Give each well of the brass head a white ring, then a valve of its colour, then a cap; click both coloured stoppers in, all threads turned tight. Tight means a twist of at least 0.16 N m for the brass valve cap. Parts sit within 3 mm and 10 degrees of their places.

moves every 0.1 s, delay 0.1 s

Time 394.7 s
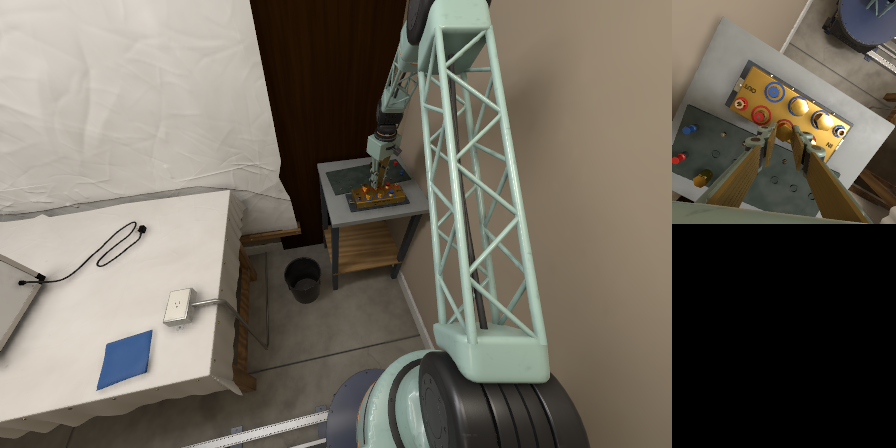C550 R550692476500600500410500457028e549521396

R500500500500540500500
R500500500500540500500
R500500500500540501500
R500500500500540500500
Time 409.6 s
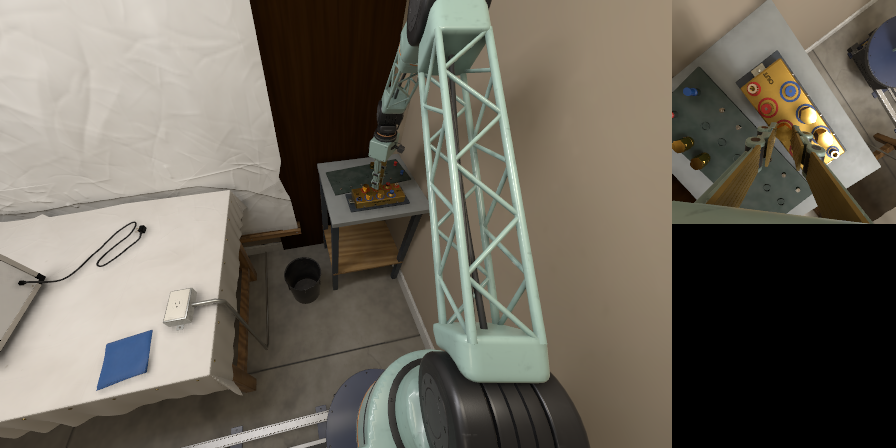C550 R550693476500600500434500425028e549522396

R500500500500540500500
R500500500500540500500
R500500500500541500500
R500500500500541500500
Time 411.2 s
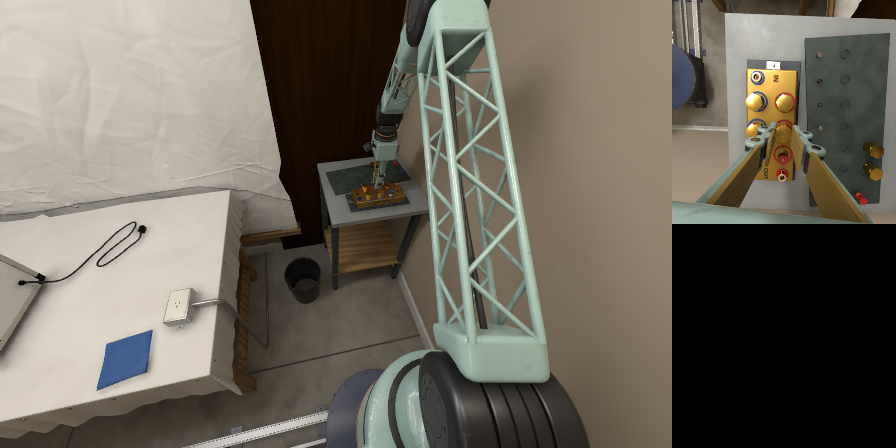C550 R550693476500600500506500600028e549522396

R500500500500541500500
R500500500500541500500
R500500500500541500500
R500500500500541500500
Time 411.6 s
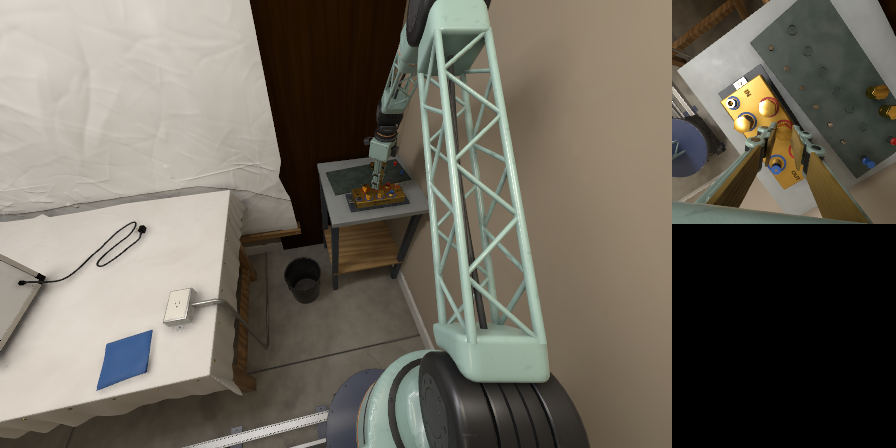C550 R550693476500600500563500578028e549522396

R500500500500541500500
R500500500500540500500
R500500500500532500500
R500500500500517500500
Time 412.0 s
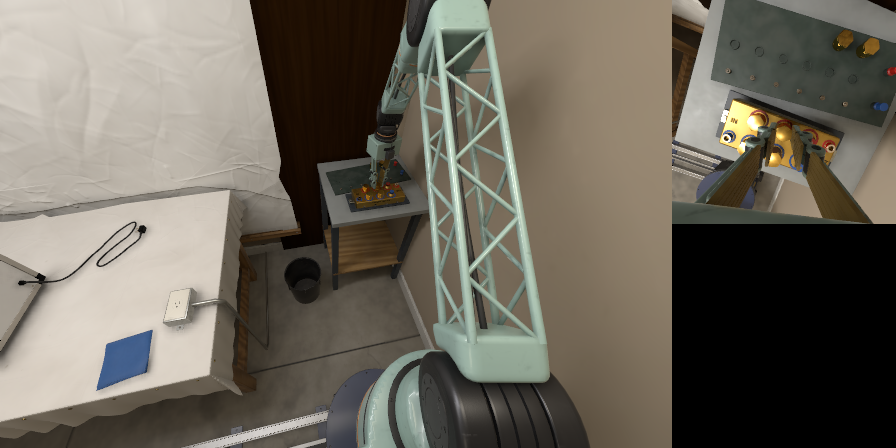C550 R550693476500600500596500528028e549522396

hold
hold
R500500500500498500510
R500500500500494500500
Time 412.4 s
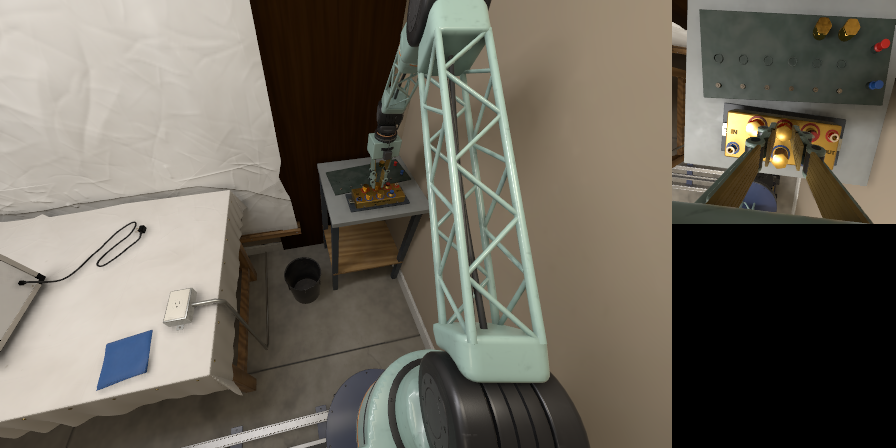C550 R550693476500600500598500520028e549522396

R500500500500480500500
R500500500500467500500
R500500500500461500500
R500500500500459500500
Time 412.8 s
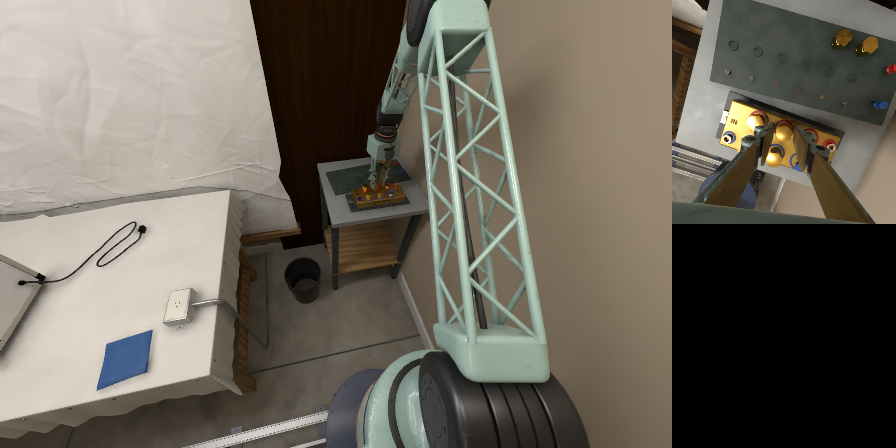C550 R550693476500600500585500553038e549522396

R500500500500459500500
R500500500500460500500
R500500500500460500500
R500500500500460500500
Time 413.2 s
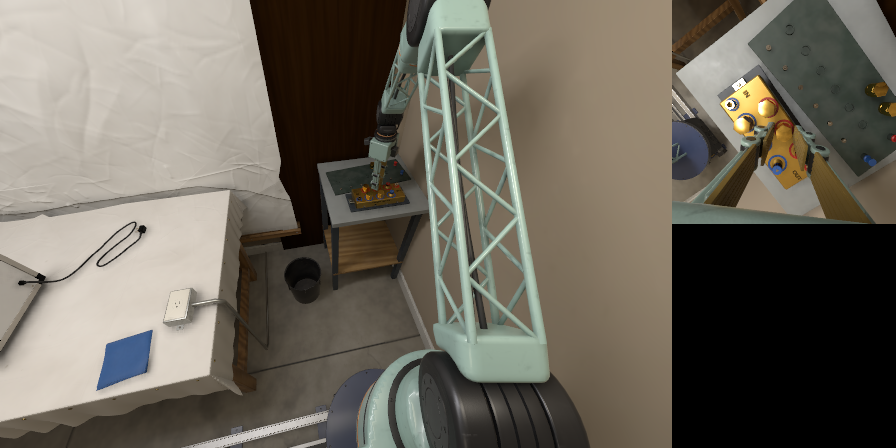C550 R550693476500600500539500592038e549522396

R500500500500460500500
R500500500500460500500
R500500500500459500500
R500500500500460500500
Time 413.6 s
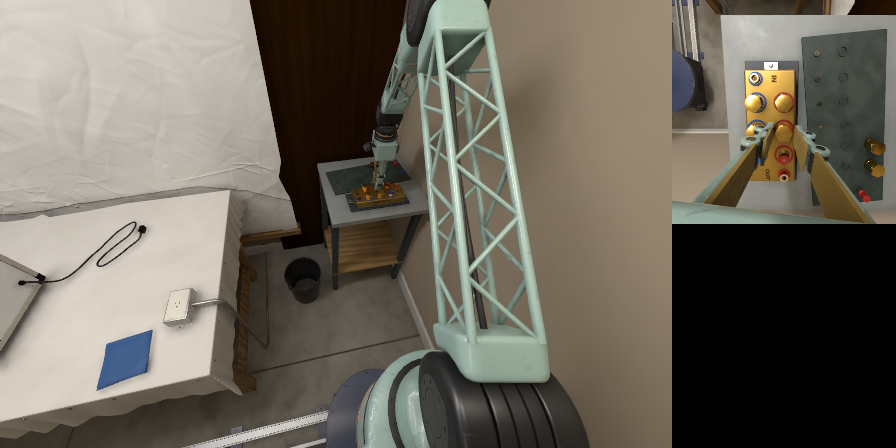C550 R550693476500600500479500598038e549522396

R500500500500460500500
R500500500500460500500
R500500500500460500500
R500500500500460500500
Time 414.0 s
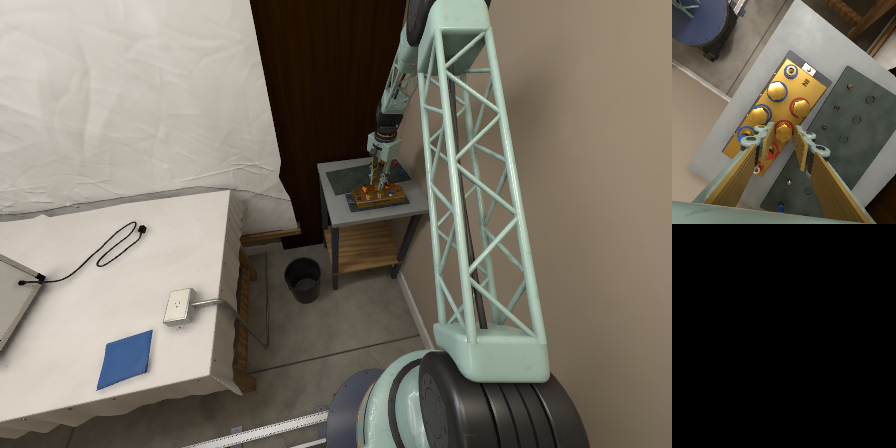C550 R550693476500600500426500568038e549522396

R500500500500460500500
R500500500500460500500
R500500500500460500500
R500500500500460500500
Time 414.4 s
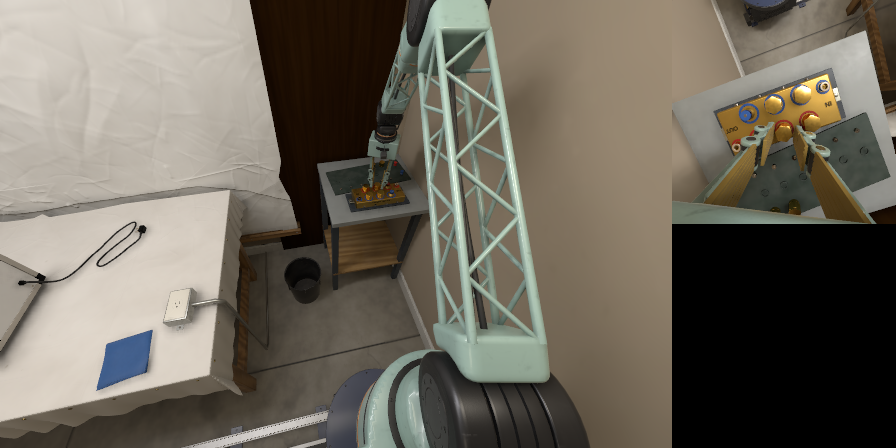C550 R550693476500600500401500513038e549522396

R500500500500460500500
R500500500500459500500
R500500500500459500500
R500500500500460500500
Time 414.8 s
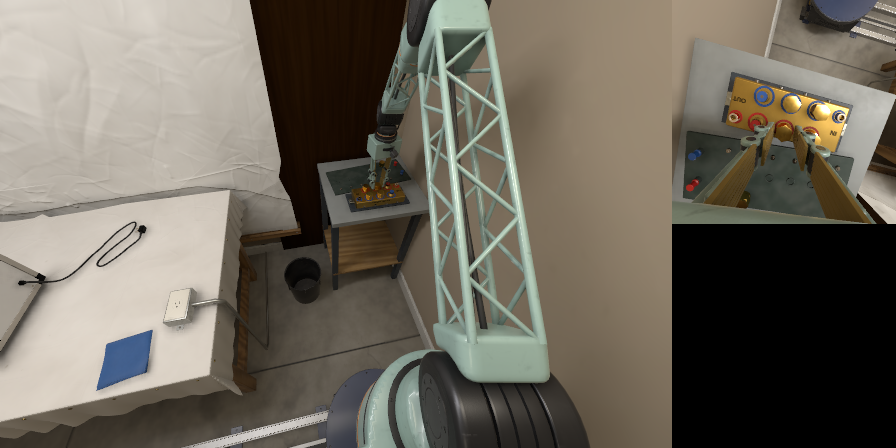C550 R550693476500600500411500454038e549522396

R500500500500460500500
R500500500500460500500
R500500500500460500500
R500500500500460500500
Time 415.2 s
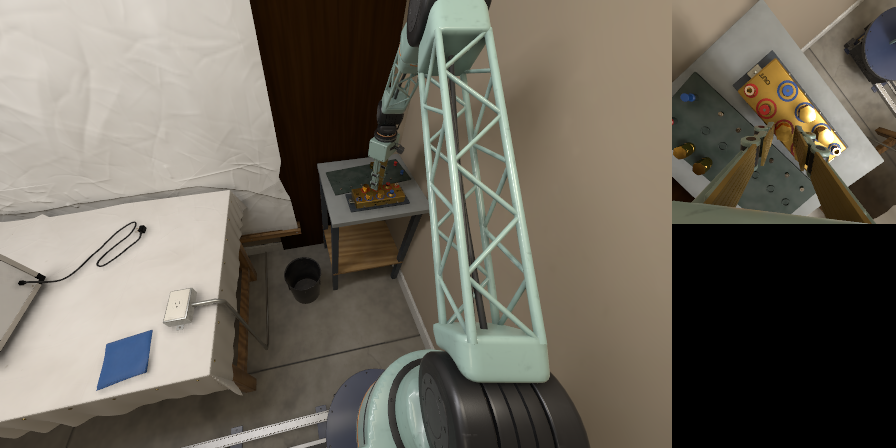C550 R550693476500600500454500411038e549522396

R500500500500460500500
R500500500501460500500
R500500500501460500500
R501500500500460500500
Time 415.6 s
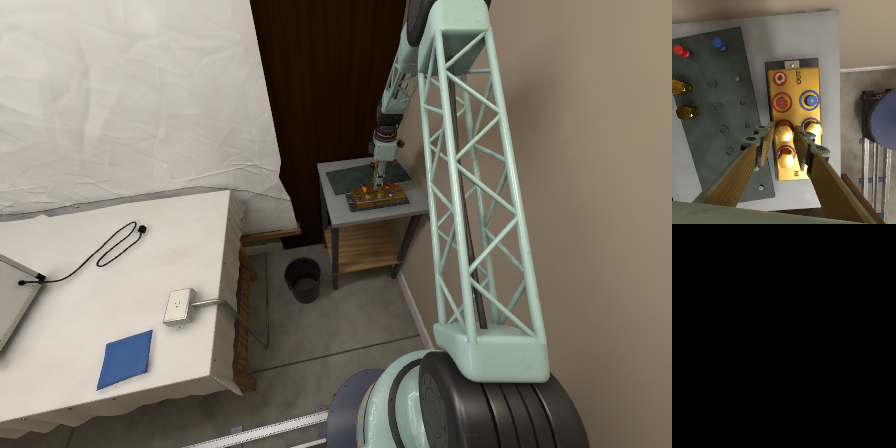C550 R550693476500600500513500401038e549522396

R500500501500460500500
R500500500500464500484
R500499500500478500500
R500500500500496500500
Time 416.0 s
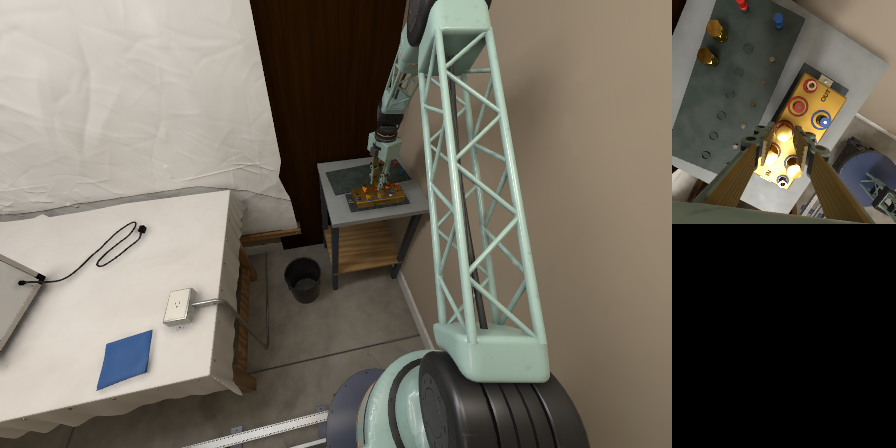C550 R550693476500600500563500423038e549522396

R500500500500518500500
R500500500500534500500
R500500500500540500500
R500500500500541500500
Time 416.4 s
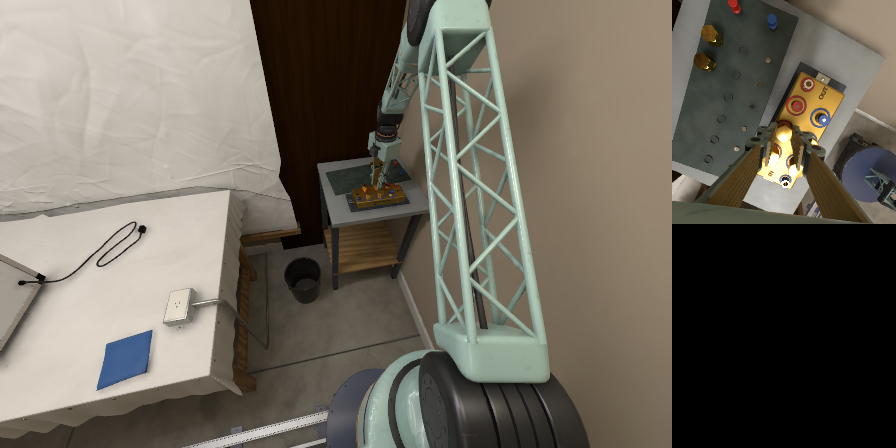C550 R550693476500600500537500407028e549522396

R500500500500541500490
R500500500500540500500
R500500500500540500500
R500500500500540500500
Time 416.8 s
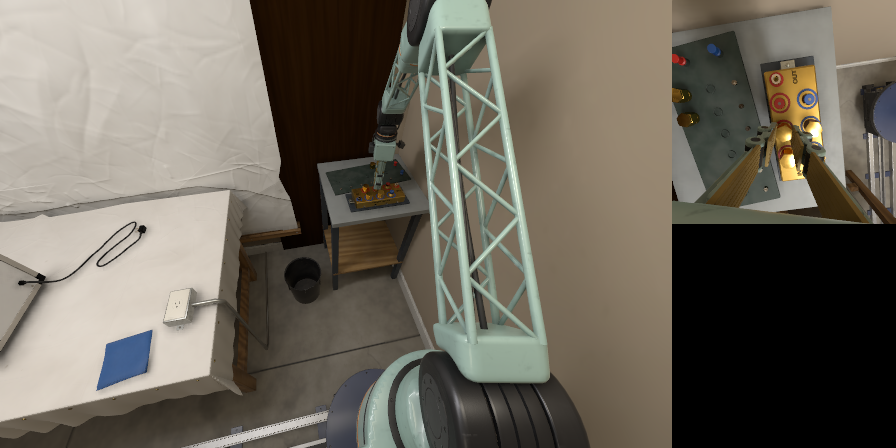C550 R550693476500600500476500403028e549522396

R500500500500540500500
R500500500500540500500
R500500500500539500500
R500500500500539500500
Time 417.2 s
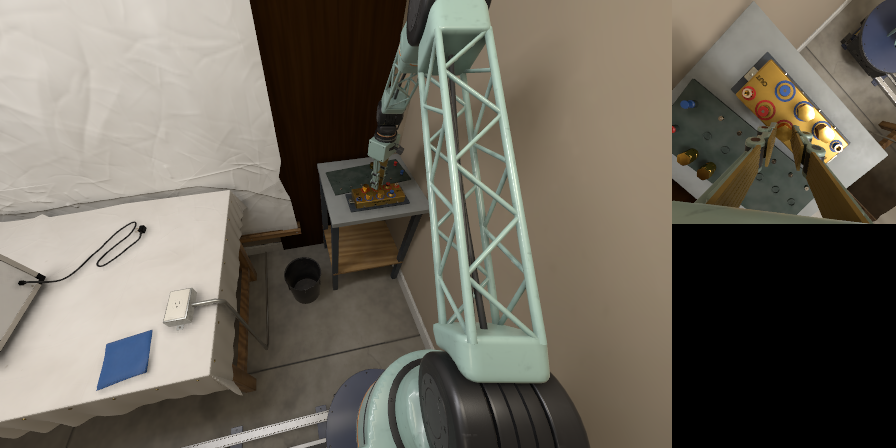C550 R550693476500600500425500434028e549522396

R500500500500540500500
R500500500500540500500
R500500500500540500500
R500500500500540501500
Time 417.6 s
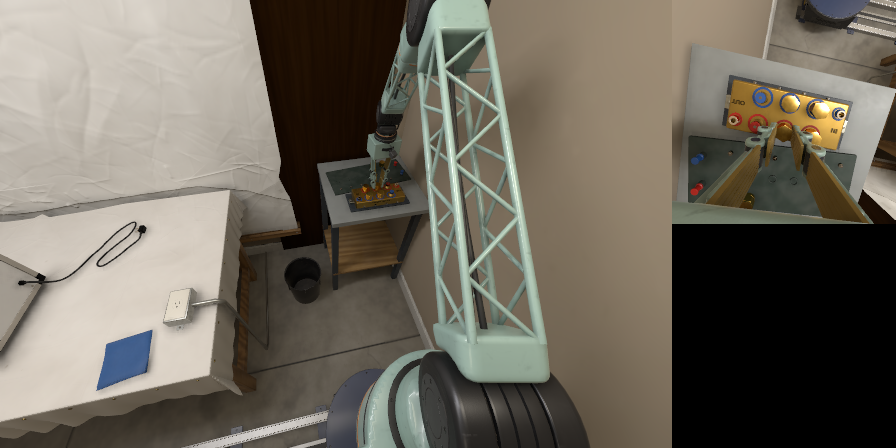C550 R550693476500600500401500488028e549522396

R500501500500540501500
R500501500500540500500
R500501500500540500500
R500501500500540501500
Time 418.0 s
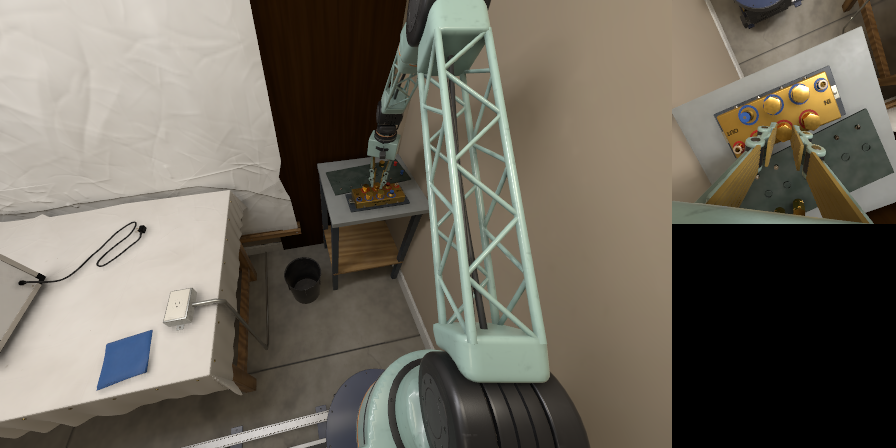C550 R550693476500600500412500547028e549522396

R500501500500540501500
R500501500500540500500
R500501500500540500500
R500501500500540501500
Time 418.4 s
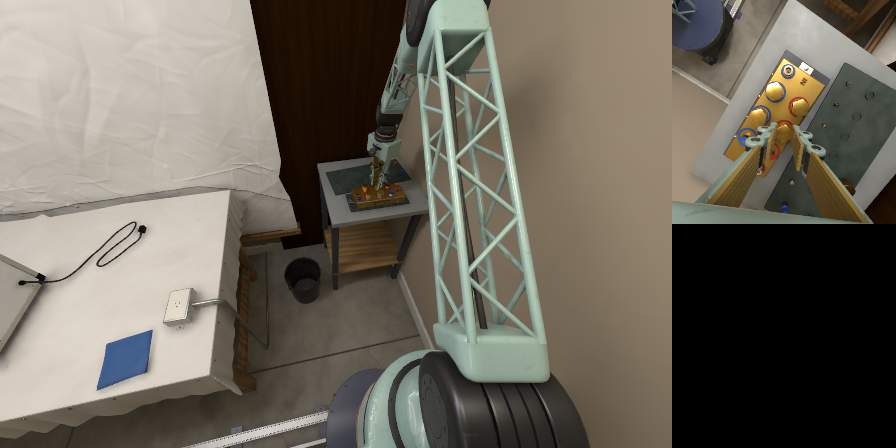C550 R550693476500600500454500589028e549522396

R500501500501540500500
R500501500500540500500
R500501500500540500500
R500501500501533500500
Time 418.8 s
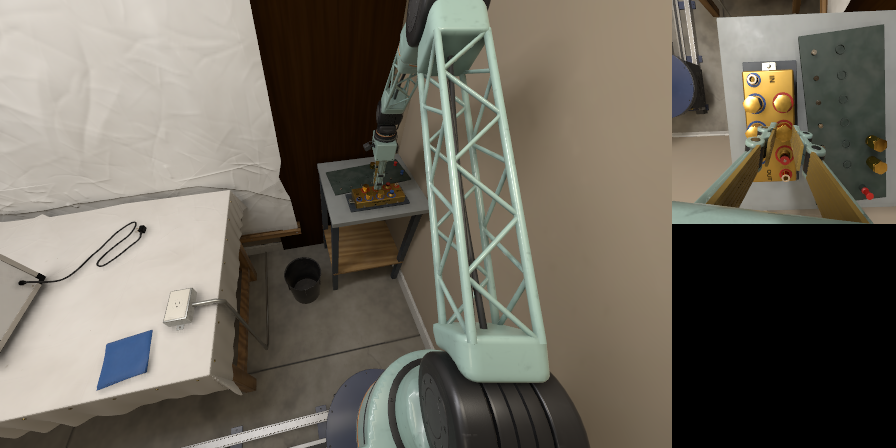C550 R550693476500600500514500599028e549522396

R500500500500523500500
R500500500500518500500
R500500500501517500500
R500500500500517500500
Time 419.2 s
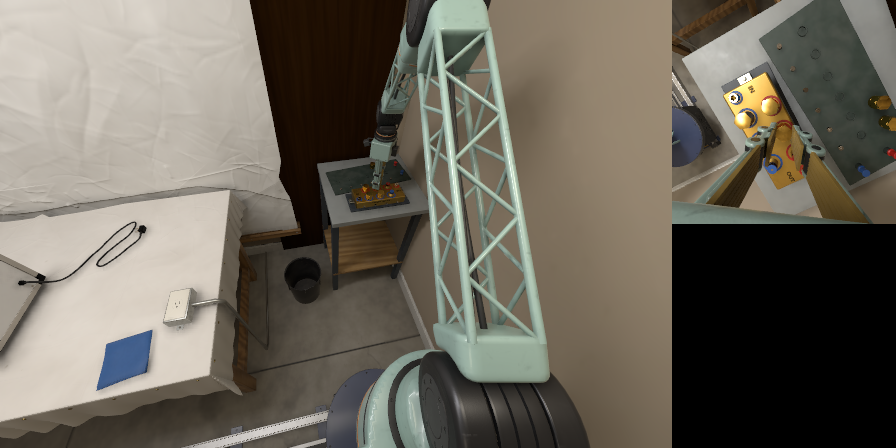C550 R550693476500600500546500589028e549522396

R500500500500517500500
R500500500501513500500
hold
hold
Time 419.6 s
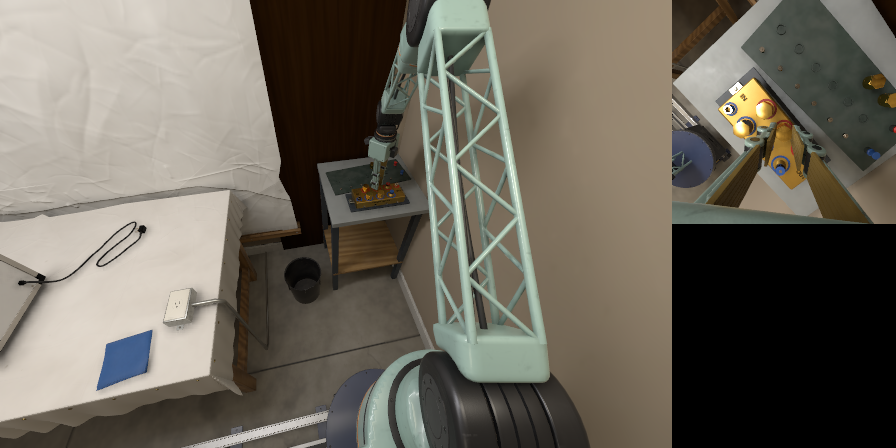C550 R550693476500600501561499579029e549522396

R500500500499503500510
R500500500499503500508
hold
hold
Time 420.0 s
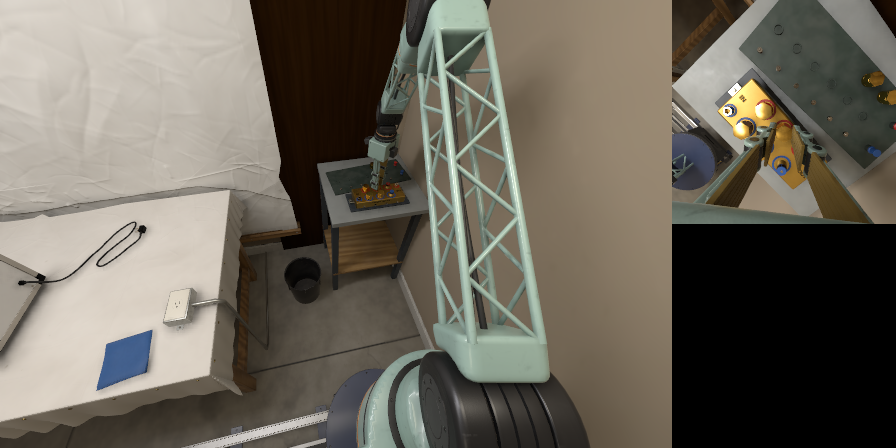C550 R550693476500600500562500578038e549522396

hold
hold
R500498500500493500500
R500495500500485500500
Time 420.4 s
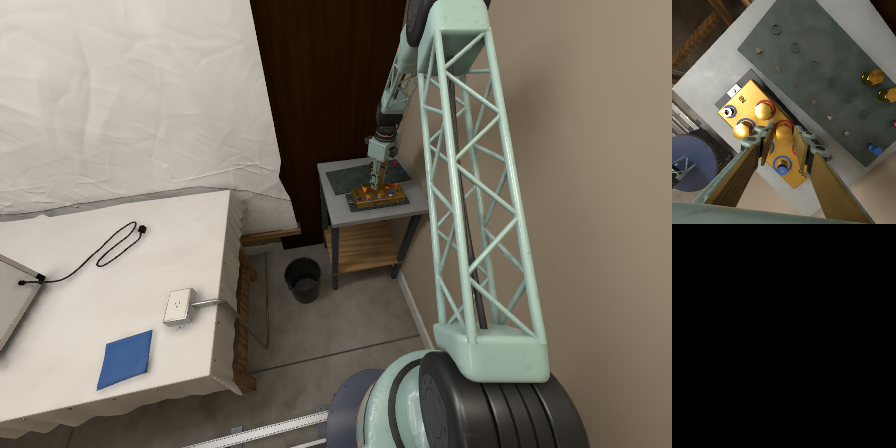C550 R550693476500600500562500578038e549522396

R500491500500481500500
R500488500500481499500
R500489502500482499500
R500491504499482499500
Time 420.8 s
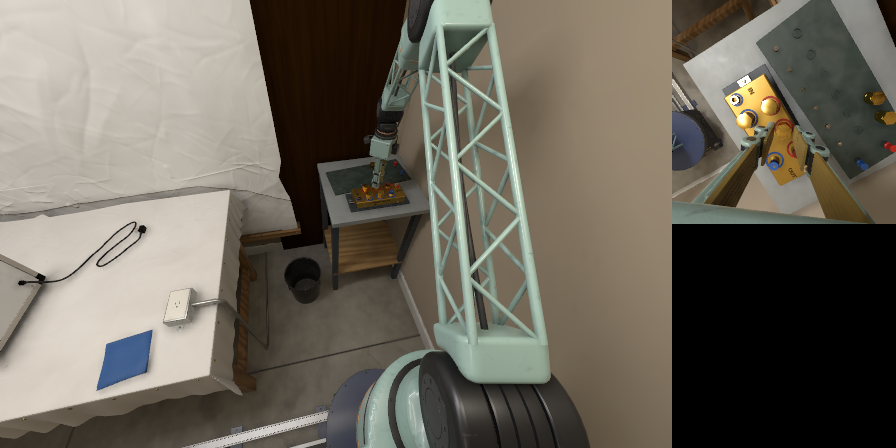C550 R550689477501600500538499592038e549519395

R501495511499482499500
R500497517500482499500
R500500523500482500500
R501501526500482500500
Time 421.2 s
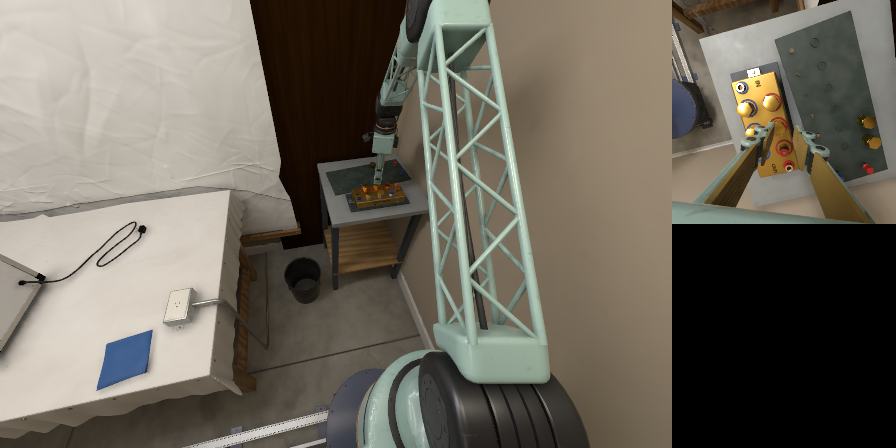C550 R550687482502600500512500599038e548523397

R501502528501482499500
R501503528501482499500
R500503528501482499500
R501504528501482499500
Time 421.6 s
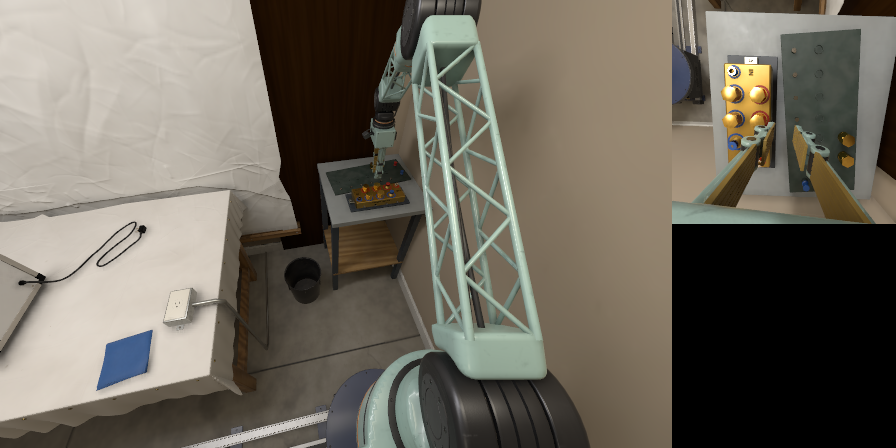C550 R551688494503600499484501599038e548532402

R501503528502482499500
R501503528502482500500
R501503528502482500500
R501503528502482499500
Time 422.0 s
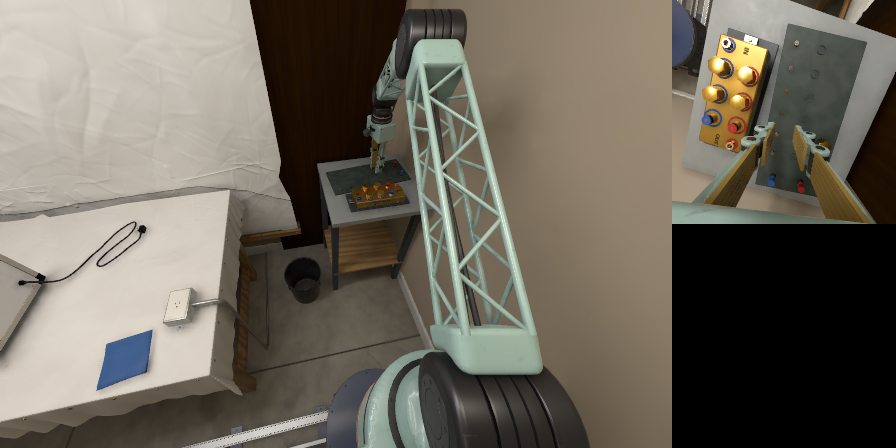C550 R551689506503600500458501591038e548543406

R500503529502482499500
R500503529502482499500
R501504528502482500500
R501505527503482500500
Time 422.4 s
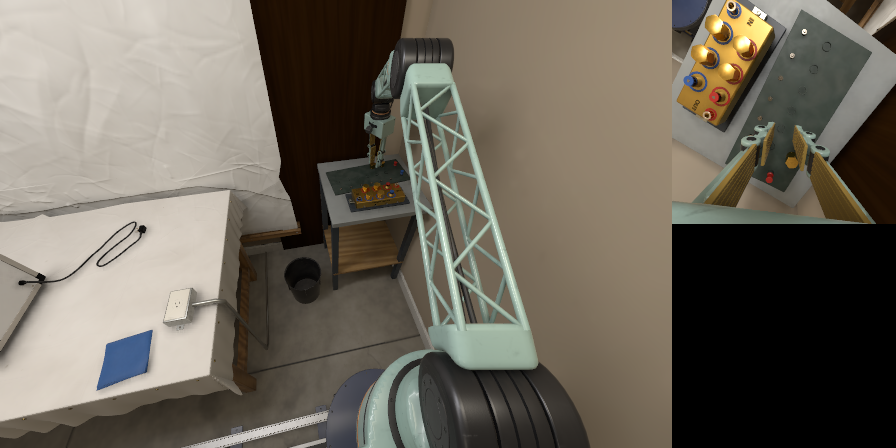C550 R551690518504600502434501575038e548557410

R501506525503482500500
R501507523502482499500
R501509519502482499500
R500510514502482500500
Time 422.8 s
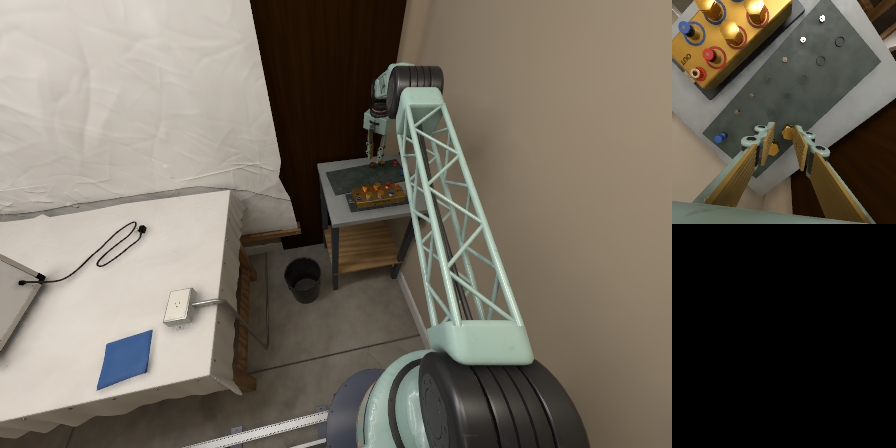C550 R552692528503600504416501554038e548572414

R500510508502482500500
R501510503502483500500
R500507501502486500500
R500503501502490500500
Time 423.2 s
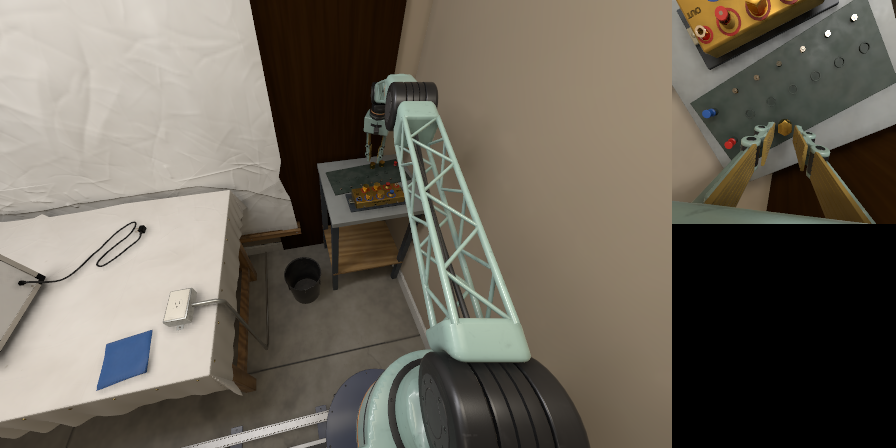C550 R552696531502600506405500530038e549575414

R500502500501495500500
hold
R500500500500500500500
R500501500
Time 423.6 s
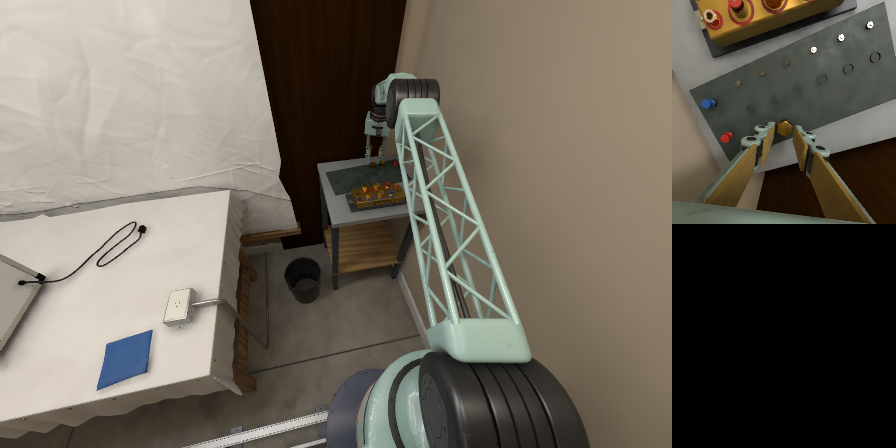C550 R552697532502600507403500524038e549574414

hold
R500504500500499500500
R499510500
R500514500
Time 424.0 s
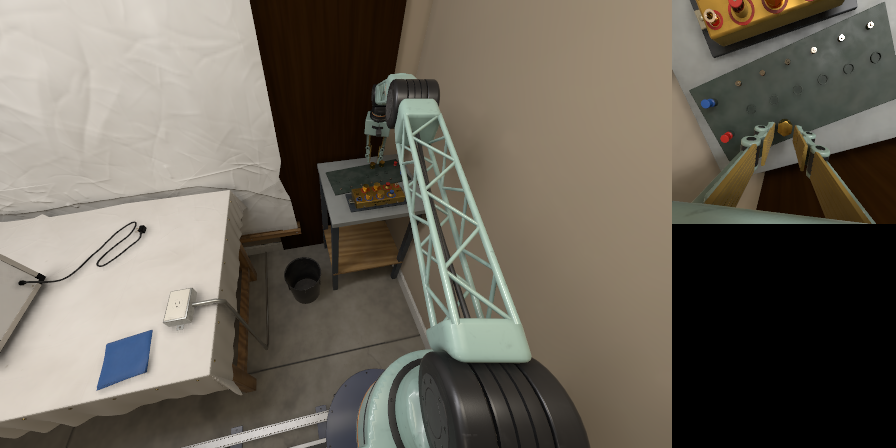C550 R552698532502600507403500523038e549576414

R500511500
R500508500
R500507500500500500484
hold
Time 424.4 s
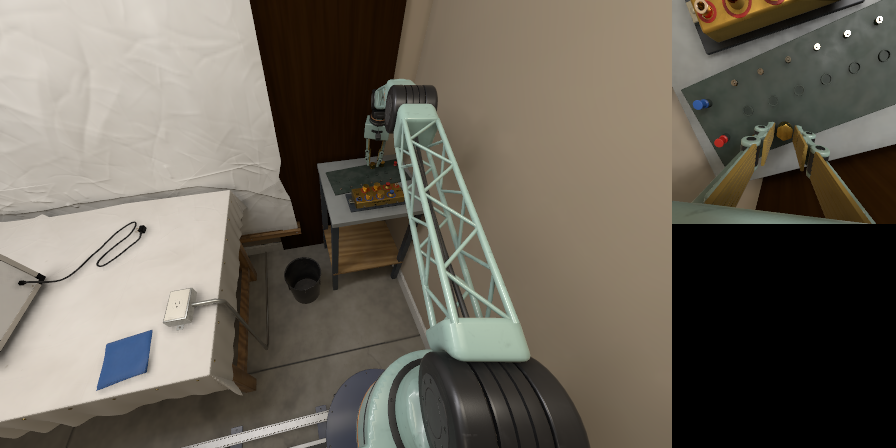C550 R552703531502600507403500523038e549579415

hold
hold
hold
hold
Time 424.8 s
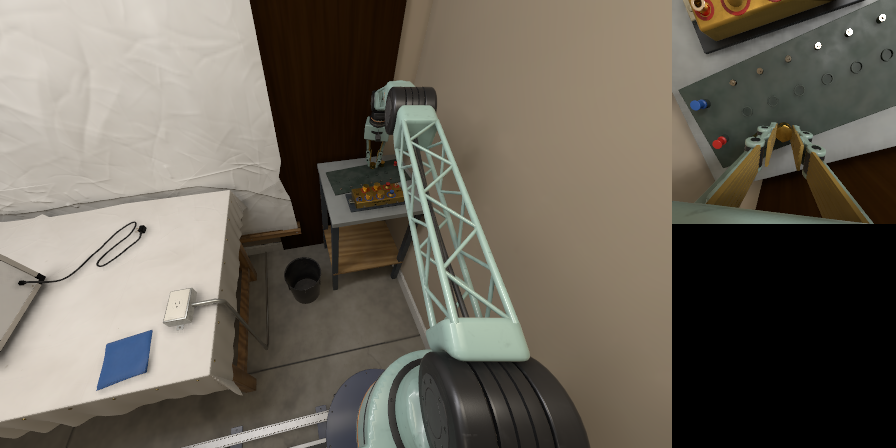C550 R552704531502600507403500523028e549579415

R500493500500493500490
R500485500500486500500
R501475498500483500500
R502472494500483500500
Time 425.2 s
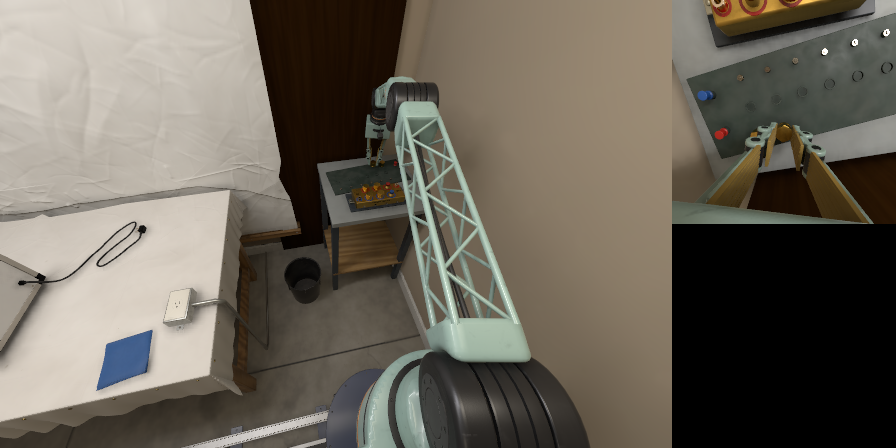C550 R552698531501600508400500506028e550573414

R504475482500483500500
R507482469499484501500
R509488459499484501500
R510490454498483500500
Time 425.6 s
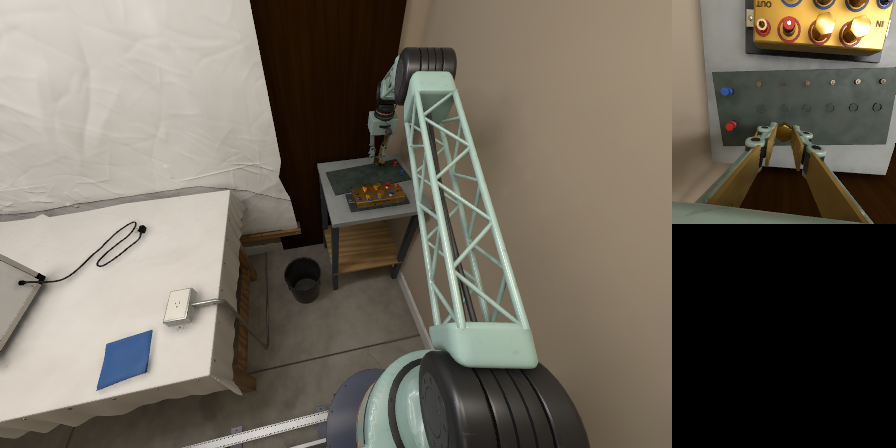C550 R555690519498600509402500481028e553549408

R511492452498483500500
R511494452497483500500
R511494451497483500500
R511494452497483500500
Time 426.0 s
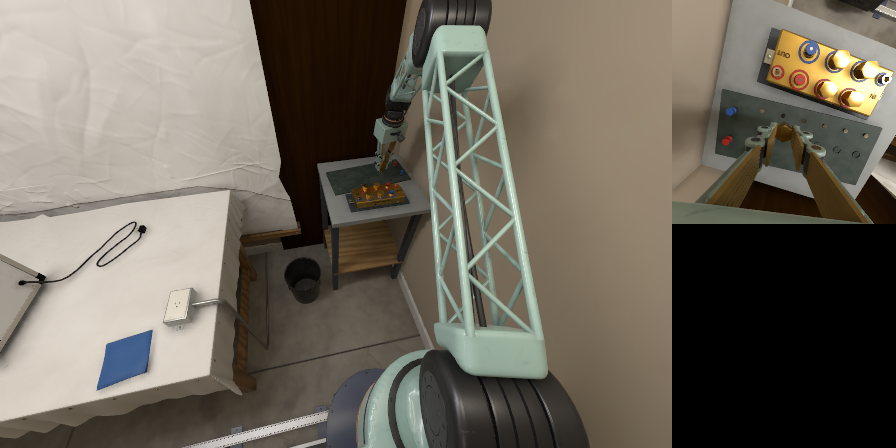C550 R559687498497599509410501456028e556528399

R511493452497483500500
R511494453497483500500
R511495455497483499500
R510496457497483499500
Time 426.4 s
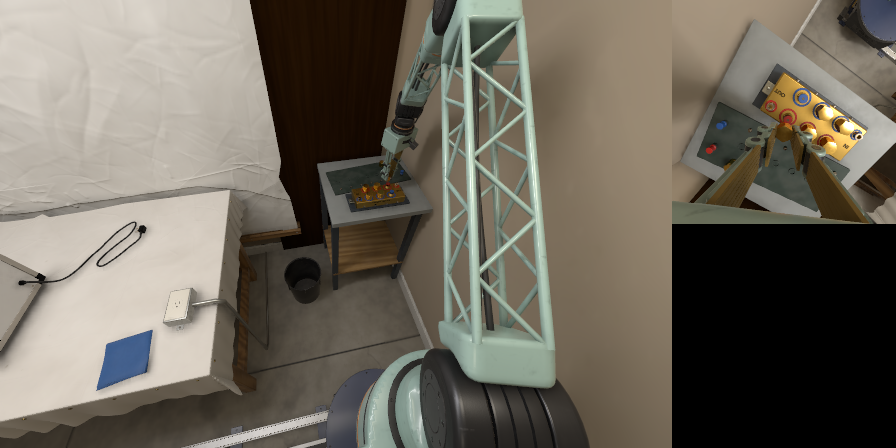C550 R564685478495600508425502434028e560514391

R508498463497482500500
R507502471497483500500
R505506484497486500500
R501508495498489500500
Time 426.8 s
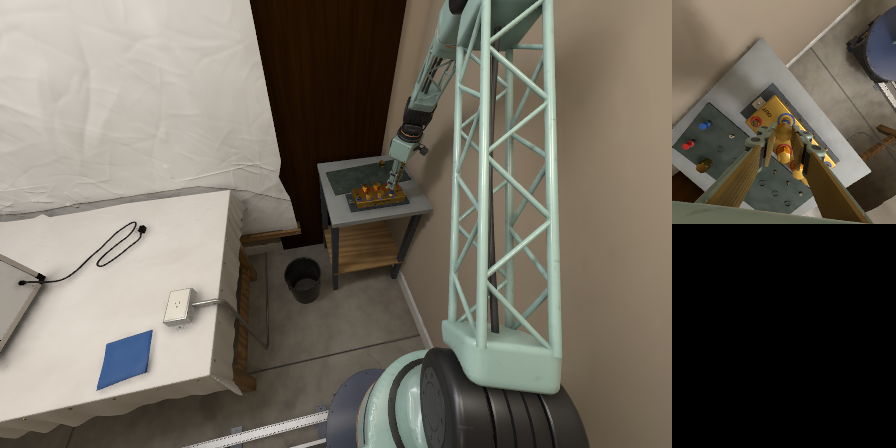C550 R567685465494600505443501418028e563509387

R500507501499494500500
hold
hold
hold
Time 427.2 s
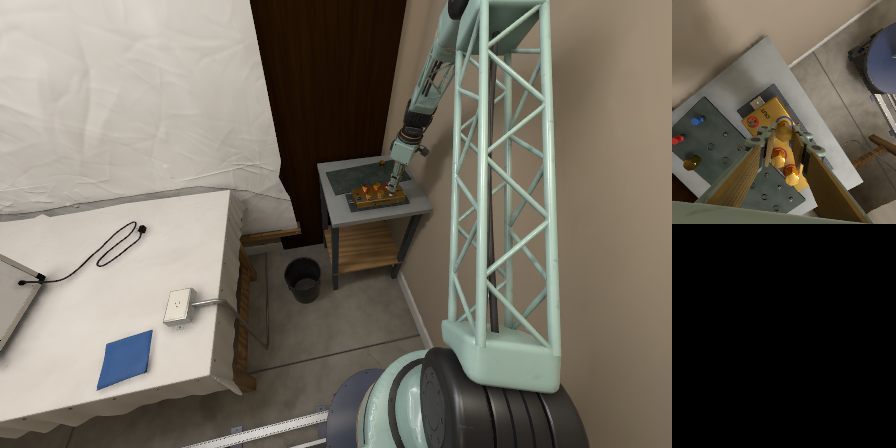C550 R567687465494600504447500415028e564510388

R499504500
R499508500
R500509500
R500506500
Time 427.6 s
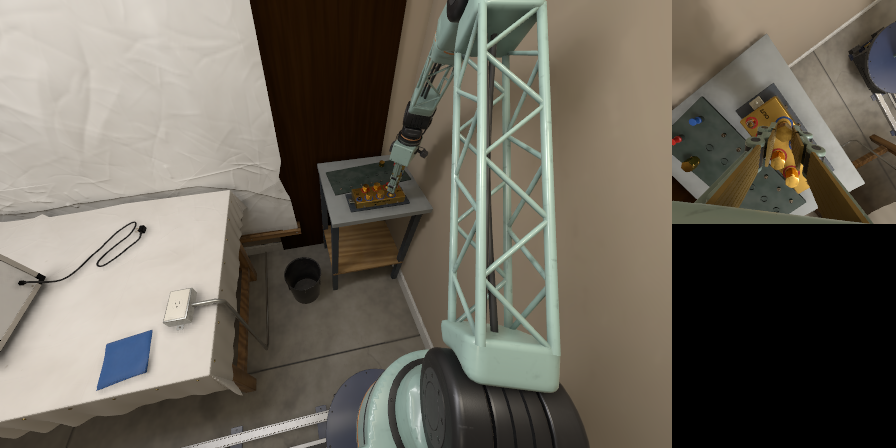C550 R567689465494600504447500415028e563512389

R500504500
R500504500
R500505500
R500506500
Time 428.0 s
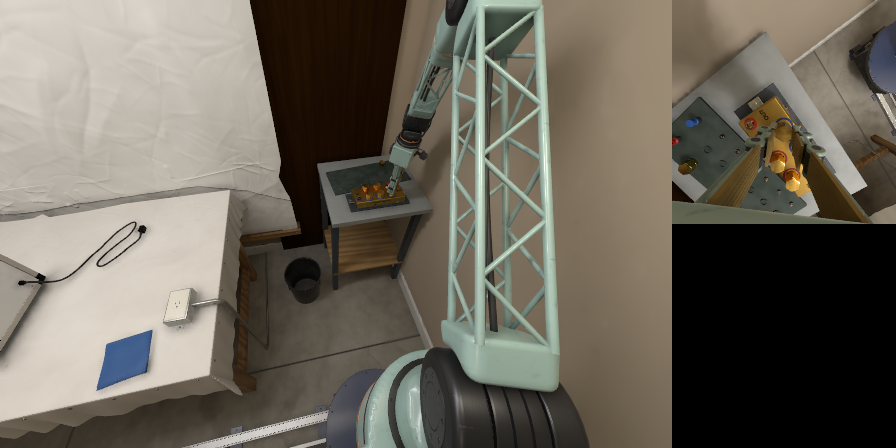C550 R567691465494600504447500415028e564513390

R500505500
R500503500
hold
hold
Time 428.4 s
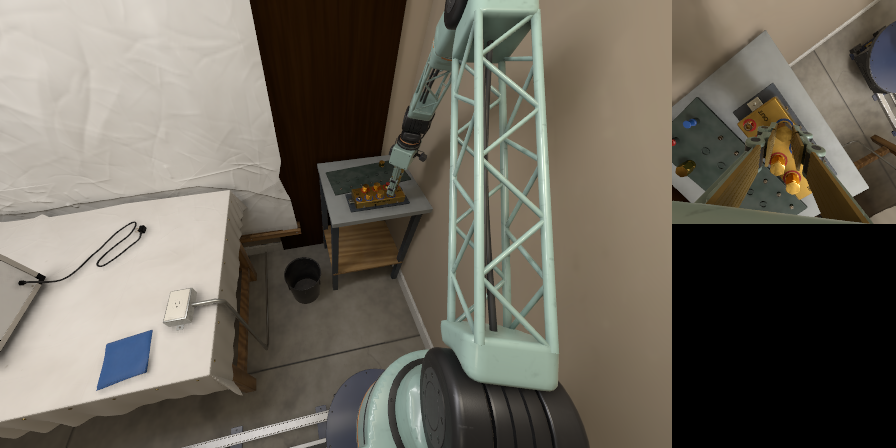C550 R567693465494600504447500415028e564514391

R500500500
hold
hold
hold
R500500500500500500510
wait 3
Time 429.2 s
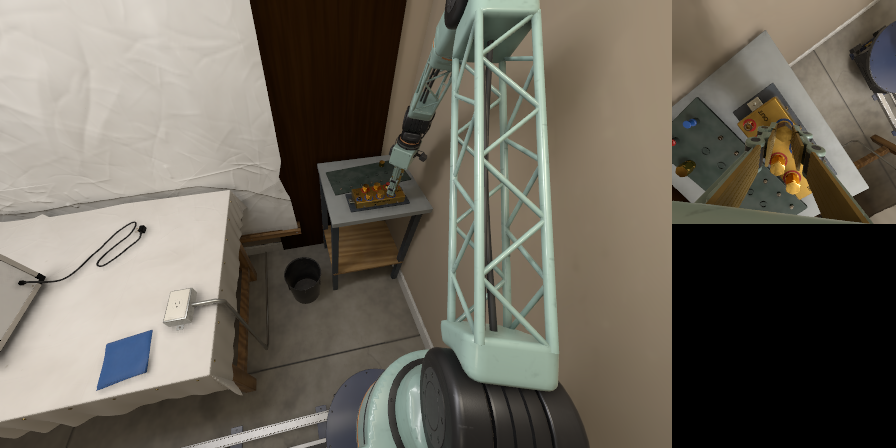C550 R567692465494600504447500415033e564514391

hold
hold
R499500500499500499500
R499500500497500495500
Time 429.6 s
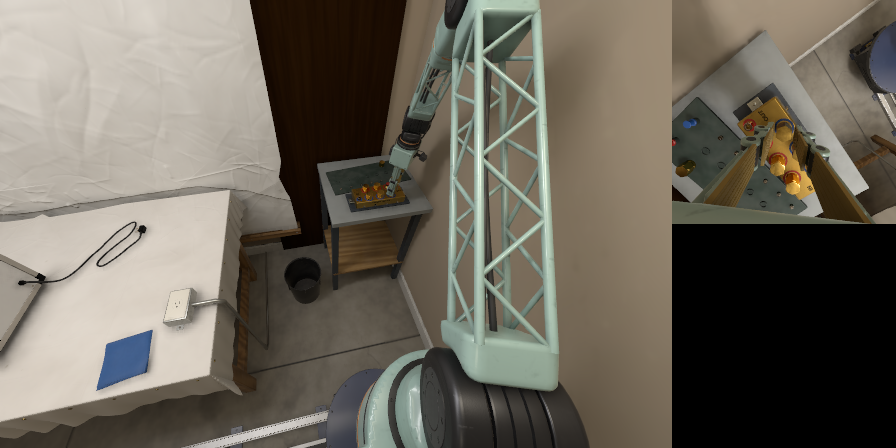C550 R567692465494600504447500415038e563514391

R498500501496500494500
R499500501498499496500
R501500500499499498484
R501500499500500499500
